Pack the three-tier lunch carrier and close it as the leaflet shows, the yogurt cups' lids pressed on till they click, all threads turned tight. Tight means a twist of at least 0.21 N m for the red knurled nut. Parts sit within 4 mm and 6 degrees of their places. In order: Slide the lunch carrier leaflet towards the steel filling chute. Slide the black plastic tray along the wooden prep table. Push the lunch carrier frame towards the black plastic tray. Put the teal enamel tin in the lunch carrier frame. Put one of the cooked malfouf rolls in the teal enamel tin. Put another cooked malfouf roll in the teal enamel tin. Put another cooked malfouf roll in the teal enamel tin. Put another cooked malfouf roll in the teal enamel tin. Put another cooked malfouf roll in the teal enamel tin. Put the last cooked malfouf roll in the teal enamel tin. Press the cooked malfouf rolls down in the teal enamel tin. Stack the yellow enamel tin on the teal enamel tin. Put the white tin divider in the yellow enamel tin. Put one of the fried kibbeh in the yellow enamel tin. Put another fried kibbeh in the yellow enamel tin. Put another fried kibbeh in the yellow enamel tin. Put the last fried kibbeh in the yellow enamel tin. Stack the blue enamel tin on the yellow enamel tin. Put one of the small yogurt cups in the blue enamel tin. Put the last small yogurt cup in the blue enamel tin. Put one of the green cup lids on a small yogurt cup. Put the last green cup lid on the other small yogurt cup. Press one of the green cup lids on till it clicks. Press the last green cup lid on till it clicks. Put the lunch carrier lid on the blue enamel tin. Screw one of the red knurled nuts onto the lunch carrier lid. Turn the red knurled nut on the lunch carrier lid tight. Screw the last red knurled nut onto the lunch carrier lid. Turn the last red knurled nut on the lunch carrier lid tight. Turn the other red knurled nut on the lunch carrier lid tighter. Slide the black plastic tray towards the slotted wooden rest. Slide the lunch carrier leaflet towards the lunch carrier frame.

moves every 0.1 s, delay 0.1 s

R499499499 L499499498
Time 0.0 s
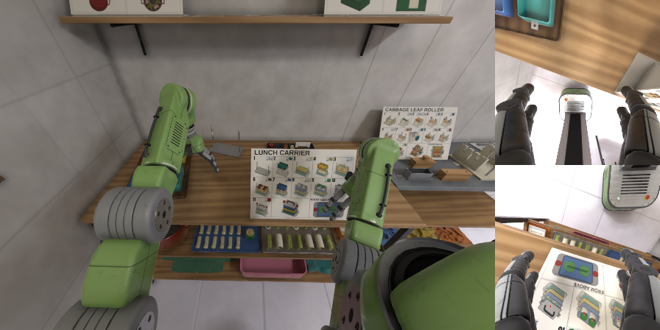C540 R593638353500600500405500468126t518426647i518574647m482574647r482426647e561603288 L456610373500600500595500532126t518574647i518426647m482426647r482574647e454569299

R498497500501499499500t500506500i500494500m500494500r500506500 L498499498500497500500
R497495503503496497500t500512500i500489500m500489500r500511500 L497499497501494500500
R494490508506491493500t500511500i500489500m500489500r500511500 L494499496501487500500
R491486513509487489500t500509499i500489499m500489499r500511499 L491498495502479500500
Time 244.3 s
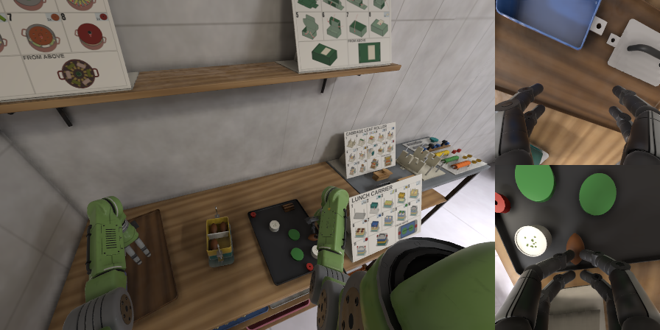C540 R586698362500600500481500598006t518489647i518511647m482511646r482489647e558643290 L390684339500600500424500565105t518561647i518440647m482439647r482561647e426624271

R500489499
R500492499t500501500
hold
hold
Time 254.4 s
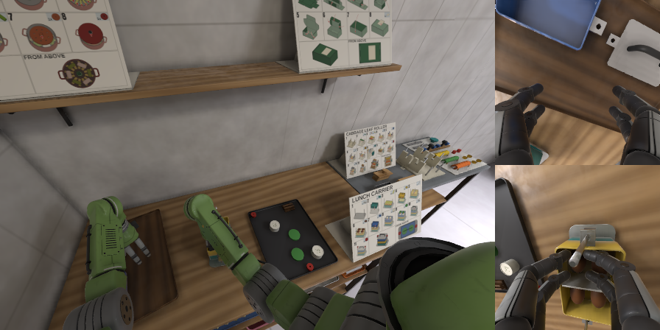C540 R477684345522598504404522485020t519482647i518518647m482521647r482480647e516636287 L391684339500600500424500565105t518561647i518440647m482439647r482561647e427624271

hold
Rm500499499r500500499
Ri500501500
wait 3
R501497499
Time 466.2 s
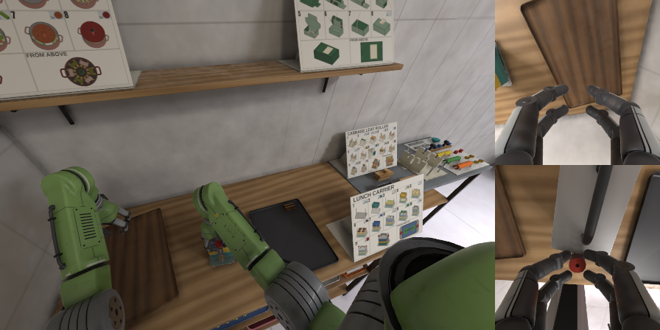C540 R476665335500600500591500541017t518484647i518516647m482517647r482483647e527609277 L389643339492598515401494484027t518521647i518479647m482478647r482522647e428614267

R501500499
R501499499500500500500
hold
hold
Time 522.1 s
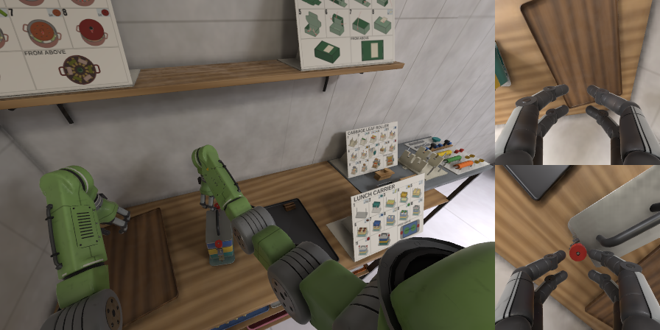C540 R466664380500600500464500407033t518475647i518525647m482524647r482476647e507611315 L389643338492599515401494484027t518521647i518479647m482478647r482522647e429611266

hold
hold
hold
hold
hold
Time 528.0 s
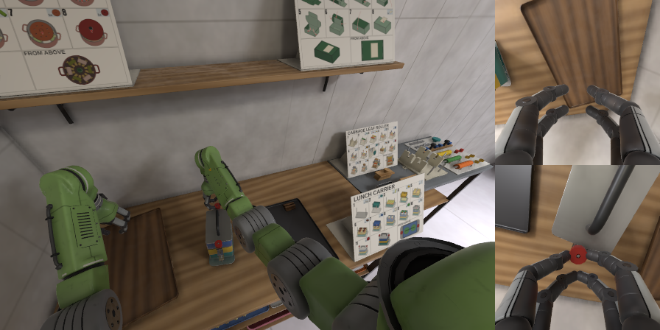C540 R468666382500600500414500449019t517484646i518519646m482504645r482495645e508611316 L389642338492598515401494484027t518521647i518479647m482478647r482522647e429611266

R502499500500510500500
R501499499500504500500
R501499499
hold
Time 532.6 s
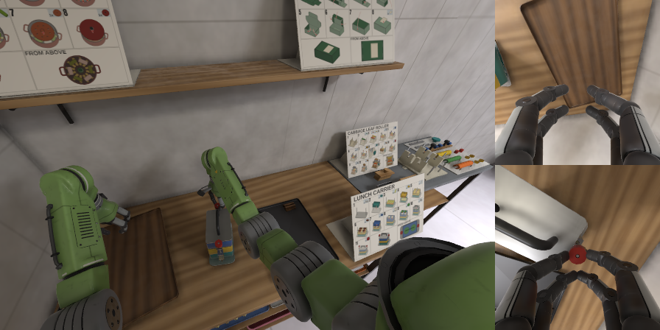C540 R474666381500600500436500577023t517481646i518520647m482505646r482493646e512617315 L389643339492598515401494484027t518521647i518479647m482478647r482522647e429611266

Rt500499500i500502500m500501499r500499499
Rt500495500i500505500m500507500r500494500
Rt501492500i500507500m500515501r500486501
Rt501494500i500505500m500515501
Rt501499500i500502500r500490500
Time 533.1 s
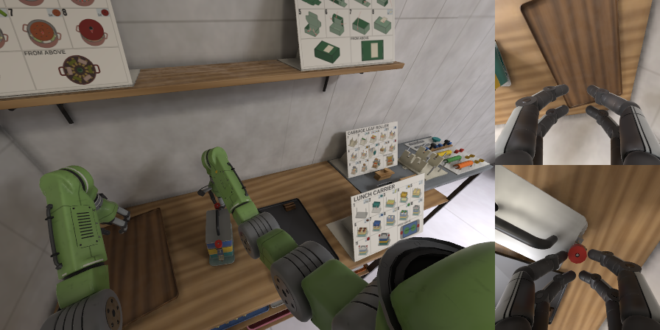C540 R474666381500600500437500577033t517476646i518525646m482512646r482487646e512617315 L389643338492599515401494484027t518521647i518479647m482478647r482522647e429611266

R501499498500499500500t501503500i500498500m500506500r500495500
R500498499500495500500i500497500
R499498500500489500500i500497500
R498497501500478500500i500498500
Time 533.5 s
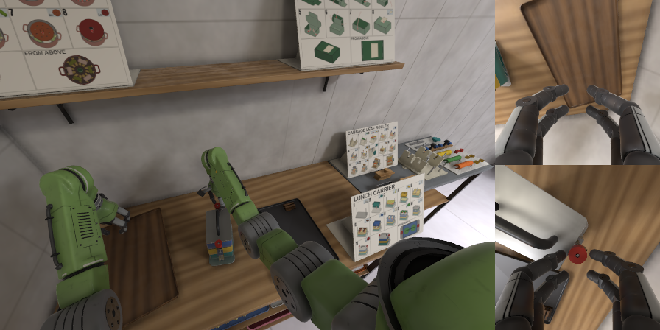C540 R473666381500600500433500574033t519476646i518525646m482523646r482477646e511616315 L389642338492598515401494484027t518521647i518479647m482478647r482522647e429611266

R496498501500468500500
R495499501500461500500
R495499501500457501500
R494498500501455501500
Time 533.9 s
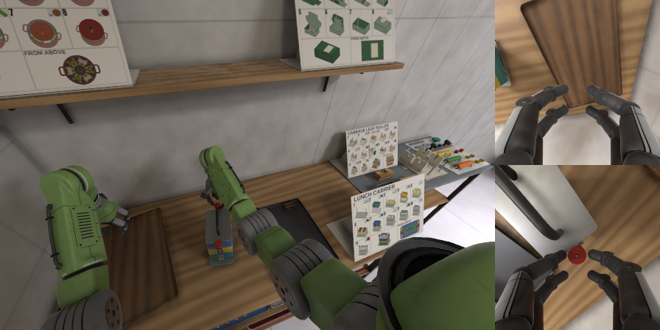C540 R471666382500600500408500540031t519477646i518524646m482523646r482477646e510614316 L389643338492598515401494484027t518521647i518479647m482478647r482522647e429611266

R494498498501455500500
R495499497500455500500
R495499497500455500500
R495499496500455500500
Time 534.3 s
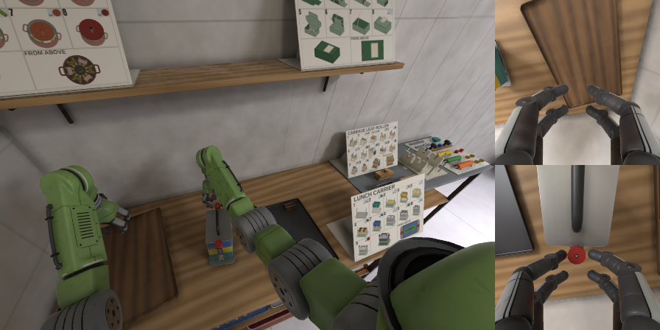C540 R469665382500600500404500473031t519477646i518524646m482523646r482477646e509612316 L389642338492598515401494484027t518521647i518479647m482478647r482522647e429611266

R495499494500455500500
R497499494500459500500
R498499494500464500500
R499499495500474500500
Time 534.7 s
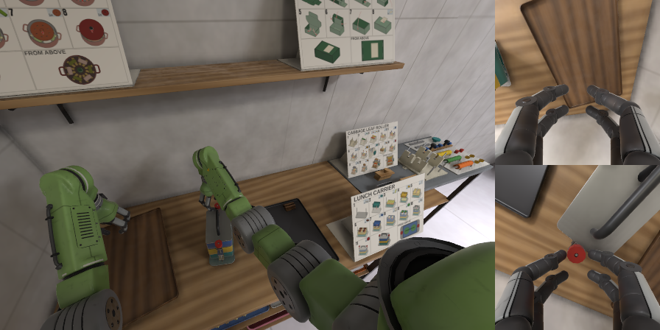C540 R466665381500600500440500420031t519477646i518524646m482523646r482477646e507611315 L389643338492599515401494484027t518521647i518479647m482478647r482522647e429611266

R500499496500484501500
R501499497500492501500
hold
hold
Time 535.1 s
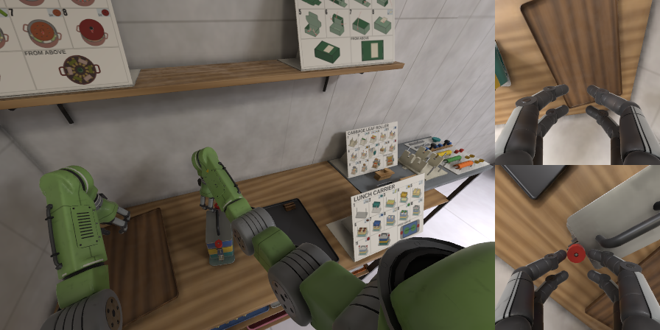C540 R465665380499600500465500406031t519477646i518524646m482523646r482477646e507611315 L389643338492599515401494484027t518521647i518479647m482478647r482522647e429611266

hold
hold
hold
R501500499
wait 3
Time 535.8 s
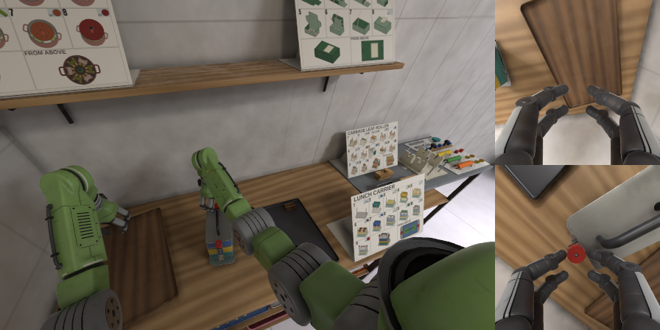C540 R465666380500600500465500407031t519477646i518524646m482523646r482477646e507611315 L389643338492598515401494484027t518521647i518479647m482478647r482522647e429611266

R503499500t500504500i500495500m500496500r500504500
R504499500
R503499500m500496500r500504500
Rt500504500i500501500m500496500r500504500
Rt500504500m500496500r500504500
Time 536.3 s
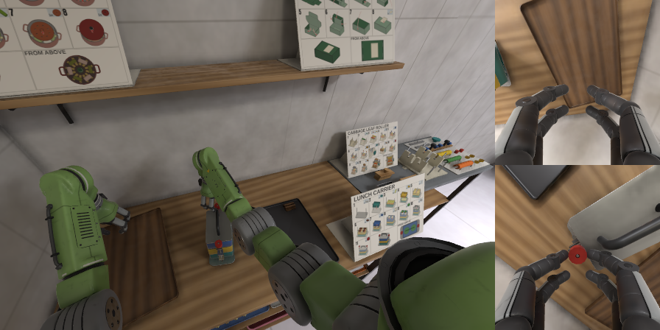C540 R466666380499600500464500407026t519480646i518522647m482520646r482480646e508611315 L389643338492599515401494484027t518521647i518479647m482478647r482522647e429611266

Rt500499500m500496500r500504500
Ri500499500m500496500r500505500
Rm500496500
Rm500496500r500505500
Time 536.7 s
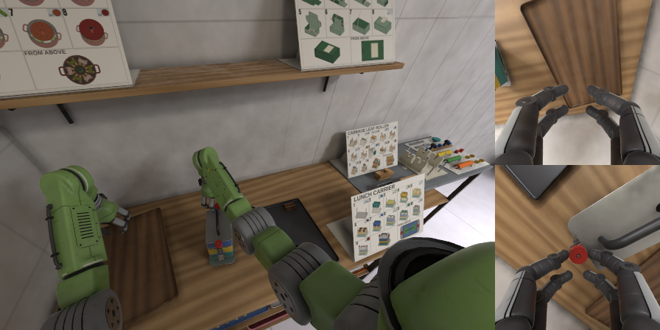C540 R466666380500600500464500407027t519480646i518523647m482516646r482485646e508611315 L389643338492599515401494484027t518521647i518479647m482478647r482522647e429611266

Rm500496500r500505500
Rm500496500r500505500
Rm500496500r500505500
Rm500496500r500505500
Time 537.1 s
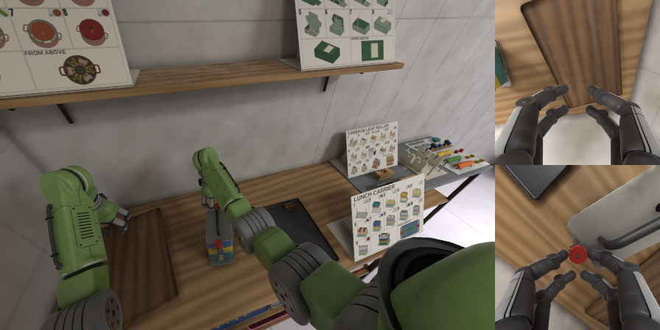C540 R466666380500600500464500407027t519479646i518523647m482511646r482490647e508611315 L389643338492598515401494484027t518521647i518479647m482478647r482522647e429611266

Rm500495500r500504500
Rm500495500r500503500
Rt500506498i500489497m500491496r500509496
Rt500520492i500470487m500474484r500527483
Rt500530484i500456473m500461468r500541467
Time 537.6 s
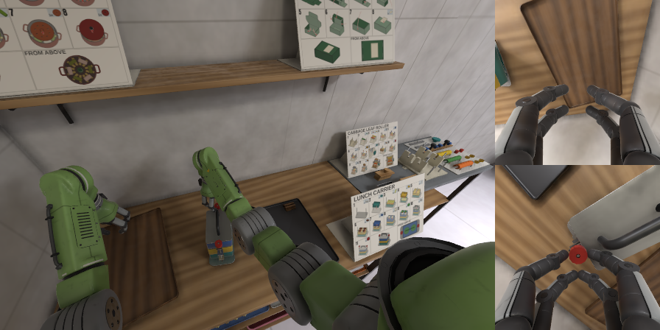C540 R466666380500600500464500407024t519481646i518521647m482506646r482494647e508611315 L389643338492598515401494484027t518521647i518479647m482478647r482522647e429611266

Rt500532482i500453469m500459465r500543463
Rt499532482m500459466r500543464
R502498499
hold
R502498499501501499500
R502499500501504499500
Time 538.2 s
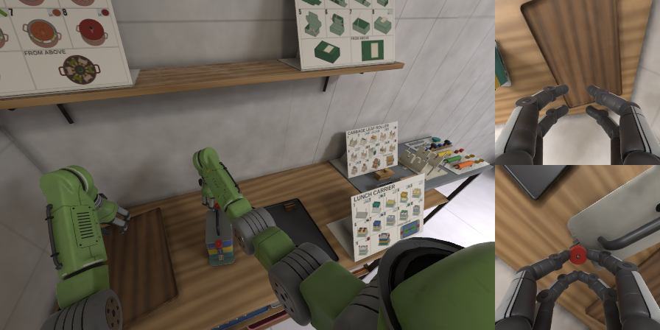C540 R466666380499600500464500407020t519483645i518520646m482505645r482496645e508611315 L389643338492599515401494484027t518521647i518479647m482478647r482522647e429610266

R502499501500509500500
R503500501500515500500
R503500502500519500500
R503500502500520500500
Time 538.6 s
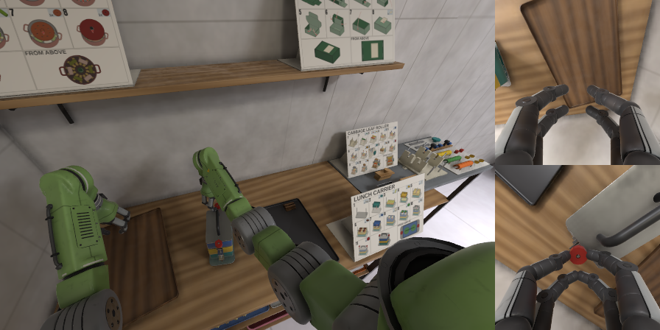C540 R466666381500600500451500413019t518484645i518519646m482505645r482496645e508611315 L389643338492598515401494484027t518521647i518479647m482478647r482522647e429611266

R503500501500517500500
R503500500500512500500
R503500500500507500500
hold
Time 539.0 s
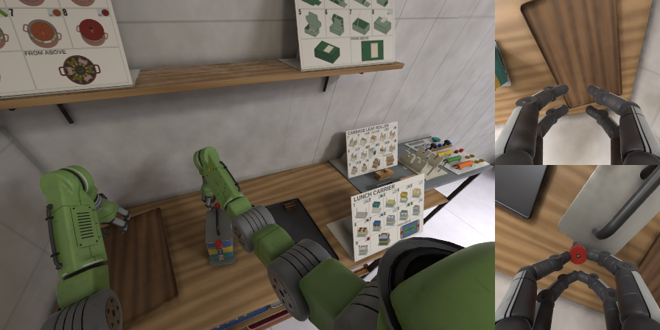C540 R467666382500600500432500427019t517484645i518519646m482505645r482496645e508610316 L389643338492598515401494484027t518521647i518479647m482478647r482522647e429611266

hold
R502500499501504500500
R502500500501507500500
R503499500500511501500t502530482i499454470
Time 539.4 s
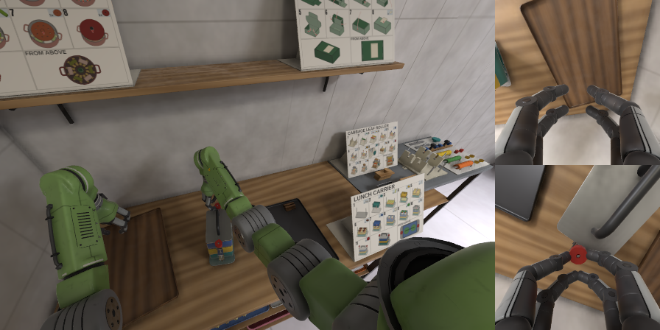C540 R467666382501600500429500430019t516484645i518519646m482505645r482496645e508611316 L389643339492598515401494484027t518521647i518479647m482478647r482522647e429611266

R504499501500514501500i499454470
R503500501500512500500i498454470
R503499500500509500500t503530483i498454470
Ri498454470
